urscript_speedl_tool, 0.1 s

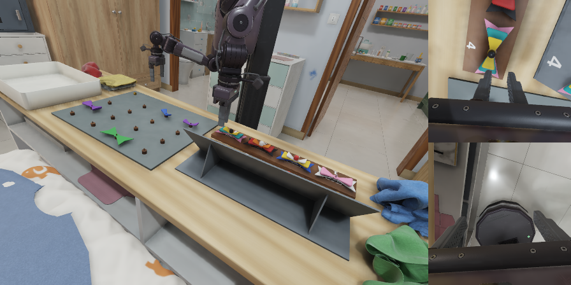R -297 352 1231, 0 100 0, 23 0 97, 110. L 66 297 620, 1 100 0, -40 0 -92, 25. Base. Camera 1157, 6 53 85, 99 -12 0

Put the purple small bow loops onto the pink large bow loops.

speedl(in_tool([0.000, 0.000, 0.000, 0.00, 0.00, 0.00]), a=5) # right
rq_move(0) # right
speedl(in_tool([-0.243, -0.031, 0.009, -0.01, 0.03, -0.12]), a=5) # left
rq_move(197) # left
set_base([0.000, 0.000, 0.00])
